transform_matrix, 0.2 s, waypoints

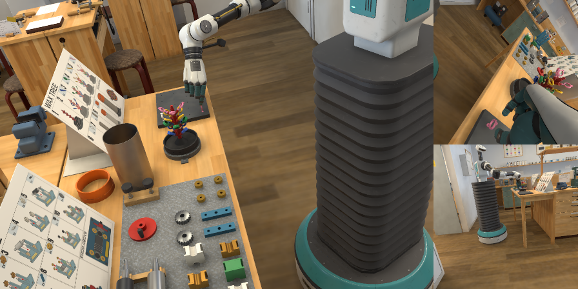R 400 -416 920, 16 -7 -98, 41 91 0, 13, tips 15 27 125, 15 67 126, 6 44 74, -10 40 66, -22 39 59. Base. Camera 911 726 1657, -34 -72 -60, -83 53 -16
matrix: -0.898 0.408 0.164 0.400 0.402 0.913 -0.072 -0.416 -0.179 0.001 -0.984 0.920; gripper: 0.013; thumb: 0.015 0.027 0.125; index: 0.015 0.067 0.126; middle: 0.006 0.044 0.074; ring: -0.010 0.040 0.066; little: -0.022 0.039 0.059
base: 0.000 0.000 0.000

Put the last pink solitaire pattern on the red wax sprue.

matrix: -0.902 0.400 0.165 0.400 0.394 0.917 -0.069 -0.416 -0.179 0.003 -0.984 0.907; thumb: 0.015 0.028 0.124; index: 0.016 0.066 0.125; middle: 0.006 0.043 0.074; little: -0.021 0.039 0.059
